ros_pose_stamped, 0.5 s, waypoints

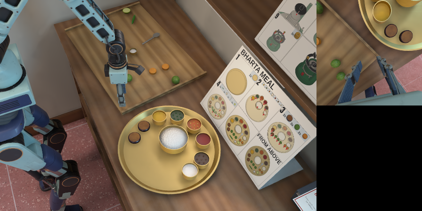R 413 -143 71, 0 0 -100, -38 -92 0, 56. Base. Camera 181 -1020 1151, 25 56 -79, 91 -41 -1
pose: {position: {x: 0.4134, y: -0.1427, z: 0.0707}, orientation: {x: -0.981, y: 0.196, z: 0.000, w: 0.002}}
gripper: {position: 0.0555}
base: {forward: 0.0000, left: 0.0000, turn_left: 0.000}

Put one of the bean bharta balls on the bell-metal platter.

pose: {position: {x: 0.4282, y: 0.0041, z: 0.0739}, orientation: {x: -0.965, y: 0.261, z: 0.001, w: 0.006}}
base: {forward: 0.0001, left: 0.0000, turn_left: 0.000}
